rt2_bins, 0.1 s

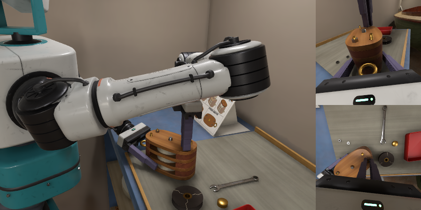R 447 -158 132, 0 0 -100, -51 -86 0, 12. L 438 -60 34, 25 -92 -31, -97 -26 0, 98. Base. Camera -59 -652 552, 58 72 -38, 79 -62 1

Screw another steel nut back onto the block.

0 128 128 128 128 128 84 255 128 128 128 128 128 128 79 128 128 128
